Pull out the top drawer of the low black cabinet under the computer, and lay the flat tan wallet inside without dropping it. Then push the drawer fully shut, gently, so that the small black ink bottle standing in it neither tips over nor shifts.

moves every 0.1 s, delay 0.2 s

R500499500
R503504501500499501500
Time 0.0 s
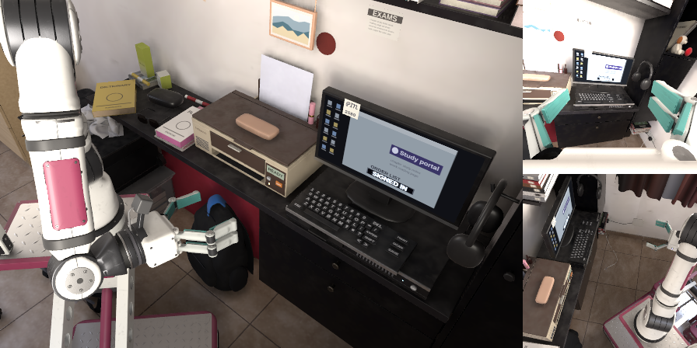C542 R478633372582508557557482420120e420556387

R507512504500499503489
R512521507501498505500
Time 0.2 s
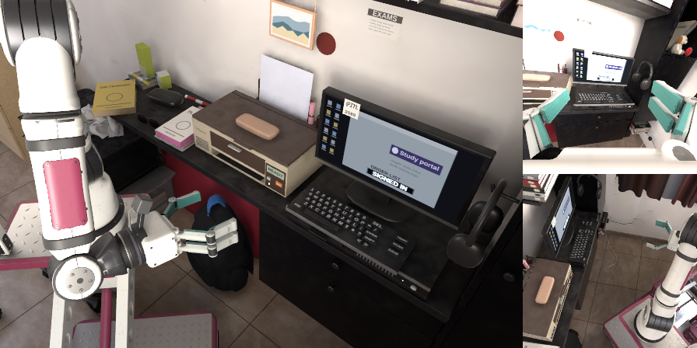C542 R478633372582508557557482420120e420556387

R517529510501496506478
R521535511500495507500
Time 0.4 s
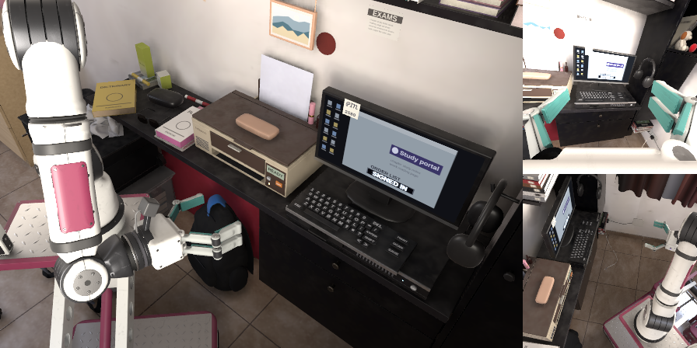C542 R480637374581510558559484421118e422557387

R523539512500495508489
R524542513500495508500
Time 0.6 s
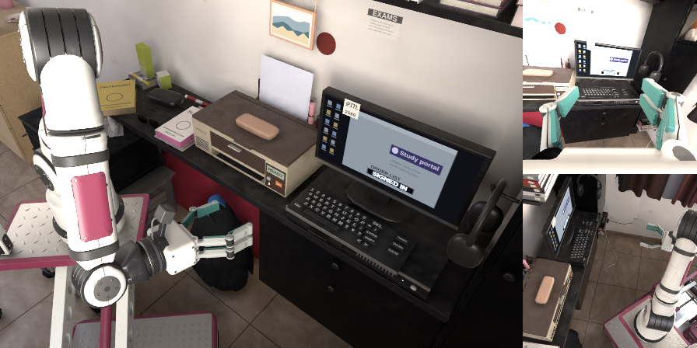C542 R484644376578513561562487423098e427560384

R523542513499495507488
R523542513498495507500
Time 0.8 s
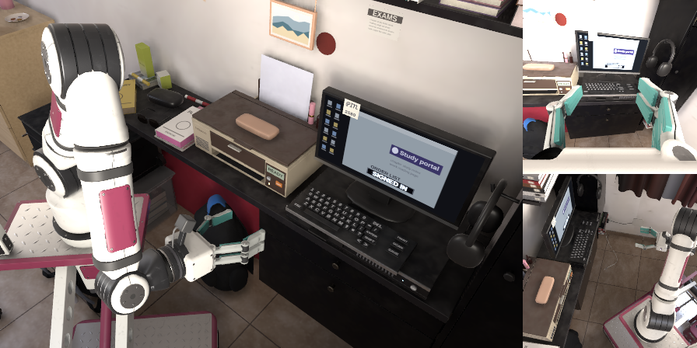C542 R490654379574518564566491426086e434565382

R523541512498495506488
R523541512498496505500
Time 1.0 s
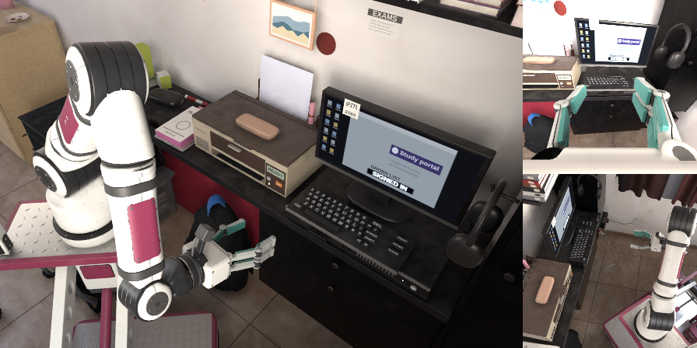C542 R495664382570522567570495429076e442570380

R524542513497496504495e527528496
R524541512497496504500
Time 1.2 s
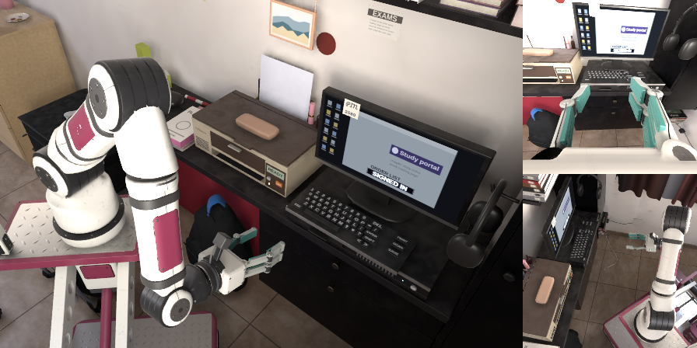C542 R500673385567526570573497432064e449576379

R523541513498497504500
R523541513498498503500
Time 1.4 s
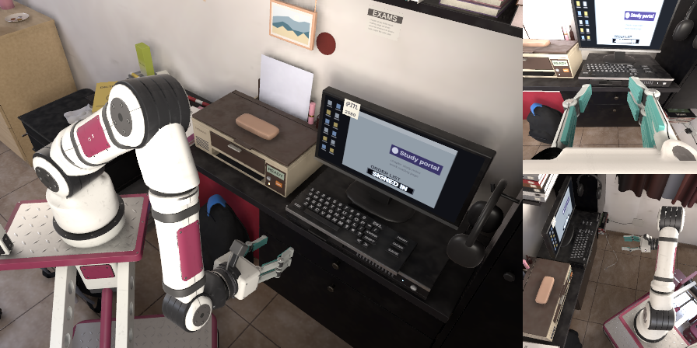C542 R506683388563529572575497434060e455583378

R523541513498498502500
R523540513498499502500
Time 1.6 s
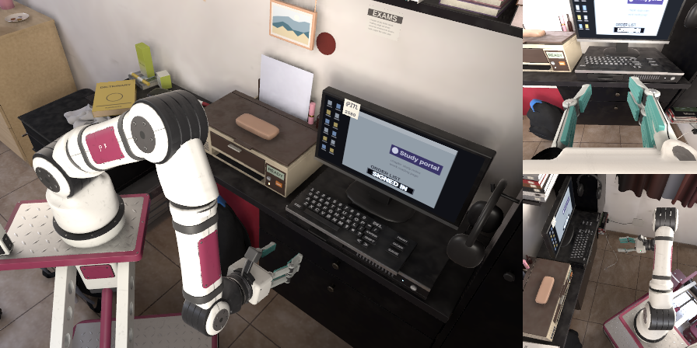C542 R511692391561531573577499436060e461590377

R524541514498499502500
R524540514498500501500
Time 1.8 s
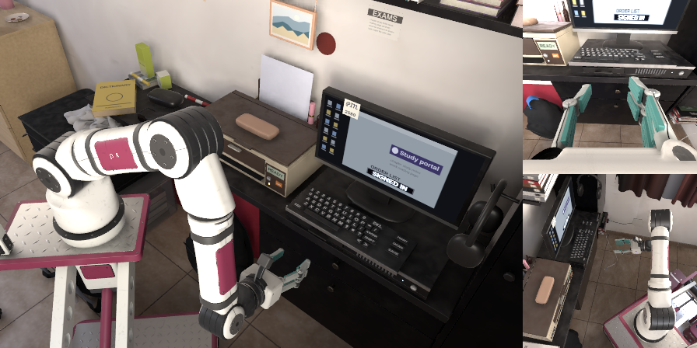C542 R516702394559533574579500438060e467597378

R524539514
R524539515498502501500
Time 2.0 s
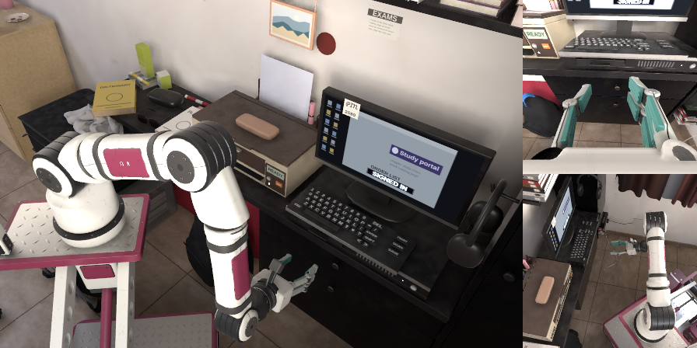C542 R522711397557535574579500439060e472605378

R525539517
R523536516499503501500
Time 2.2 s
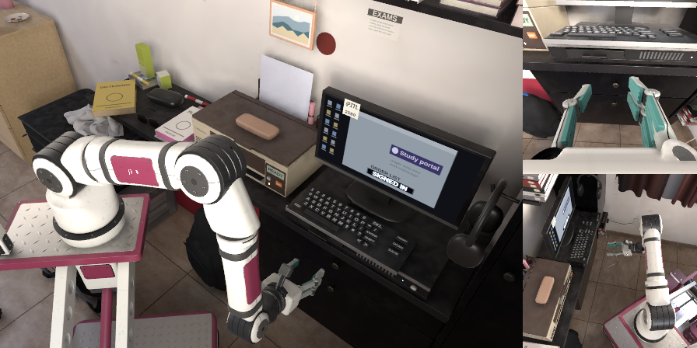C542 R527721400557536574579500439060e476613379

R521532515500504501500
R516524512
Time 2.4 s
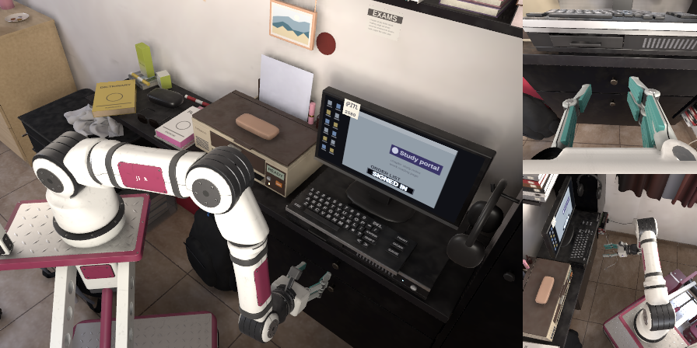C542 R533729404558537573578500438060e479621381

R511516509499502500500
R507508504499502500500
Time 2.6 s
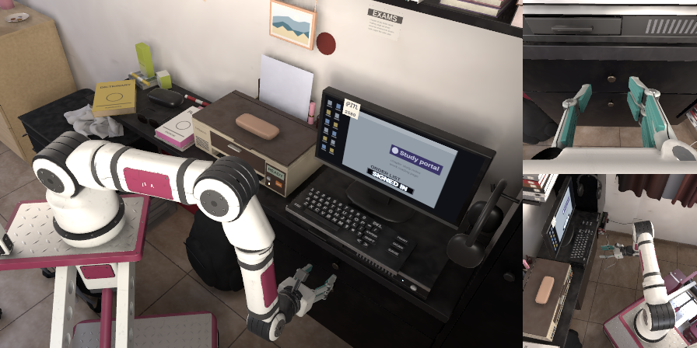C542 R537736407559537572577501436060e481629383

hold
hold
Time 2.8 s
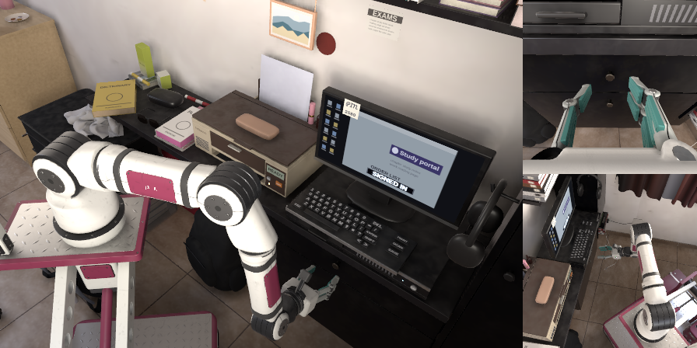C542 R540740409560537571576500435060e482633384

hold
R499498500
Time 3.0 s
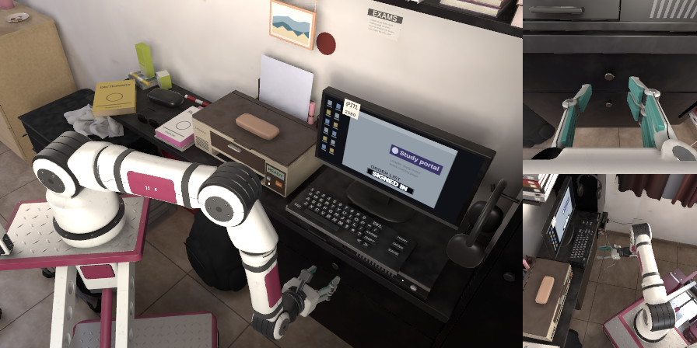C542 R540740409560537571576500435060e483633384

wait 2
R499497500
hold
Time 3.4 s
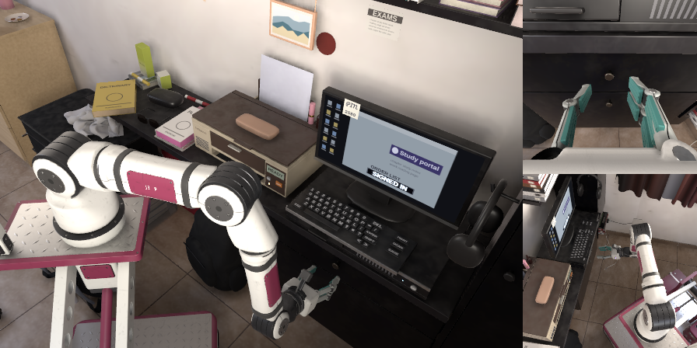C542 R540740409560538570576500435060e483633384

R499497499
hold
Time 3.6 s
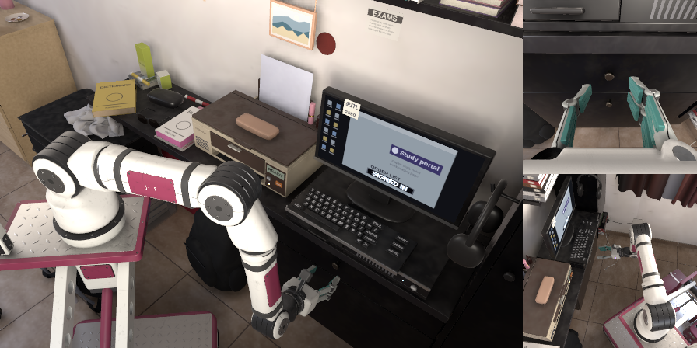C542 R540740409560538570576500435060e483633384

hold
R500499501500500500495
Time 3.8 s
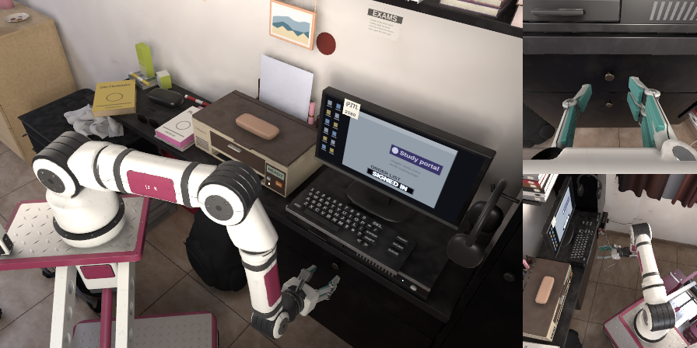C542 R540740409560538570576500435060e483633384

R504502506
R508505512500500500493
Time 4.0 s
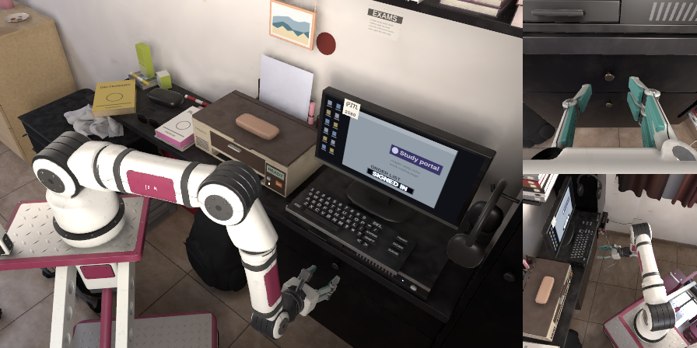C542 R540740409560538570576500435060e483633384

R512507515
R513507516500500500497
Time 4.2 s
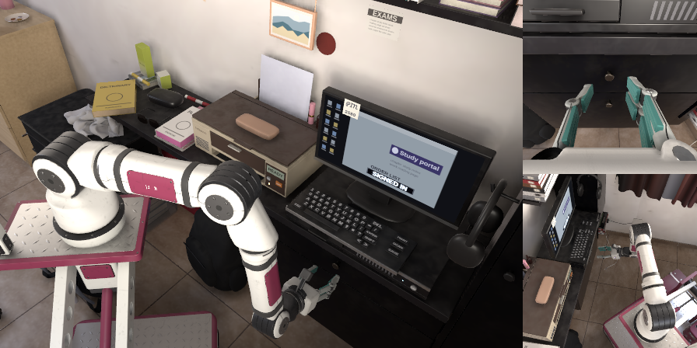C542 R541740410560538570576500435055e483633385

R510505513
R508504510500501500497
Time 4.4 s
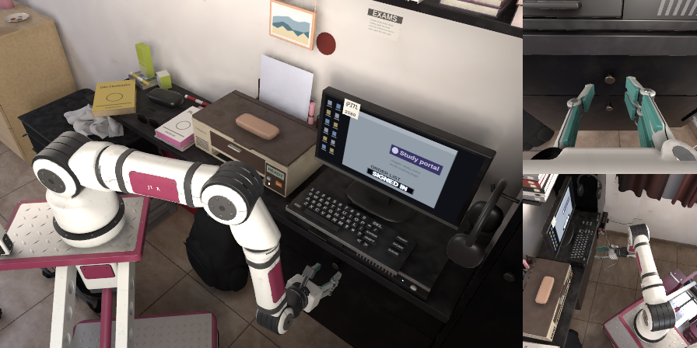C542 R543742414560538570576500435051e484635387

R507504509
R507503510500500499497
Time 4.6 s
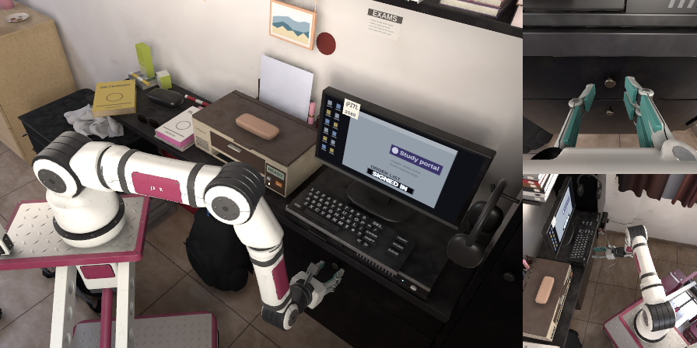C542 R546744417560538571576500435048e485637389

R506502508
R506502507500500500460
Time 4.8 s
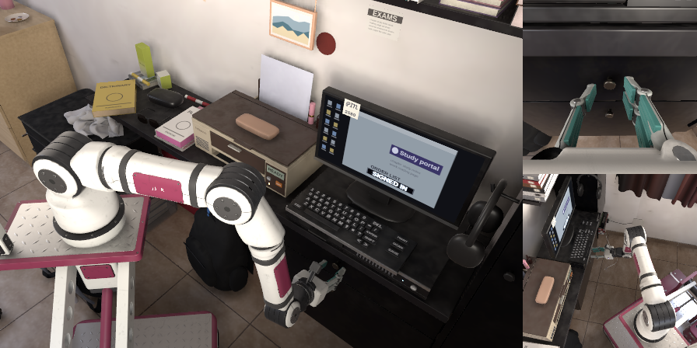C542 R548745419560538570576501435045e485639390

R503501503500500500460
R500499500500500500469
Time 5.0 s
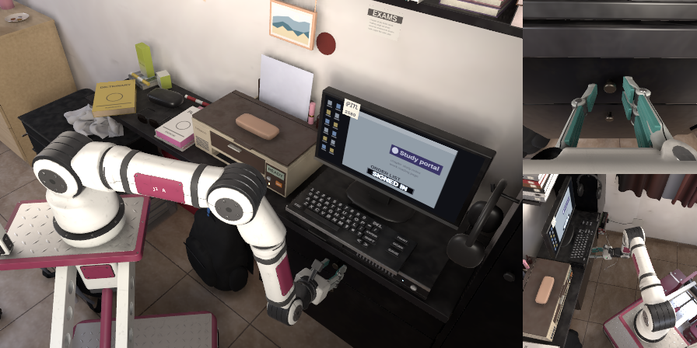C542 R549746421561537570576500435042e486640391

hold
hold
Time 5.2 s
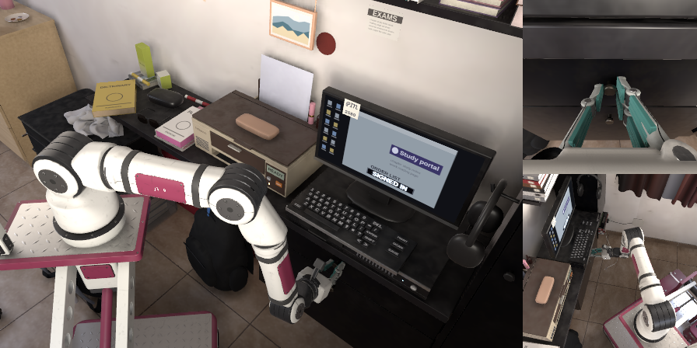C542 R550746422560537571576500435021e486641392

R497499497
R494499494
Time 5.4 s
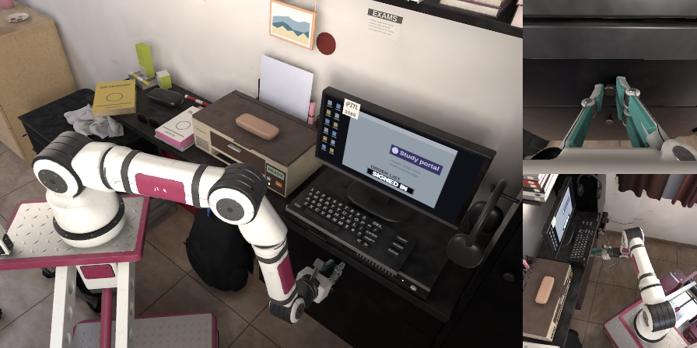C542 R550746422560537570576500435021e486641392

R490499488
R487499484
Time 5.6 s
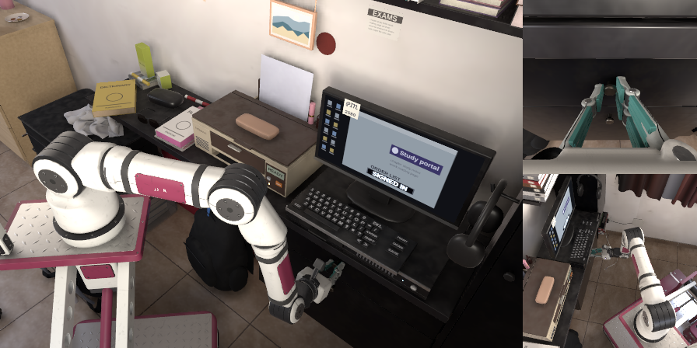C542 R550746422560537571576500435021e486641392

R483499479
R479499475
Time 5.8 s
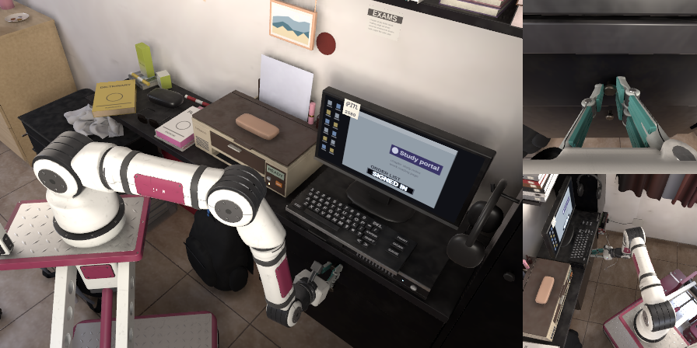C542 R548746419560537571576500435021e485640390

R476499472
R475499471
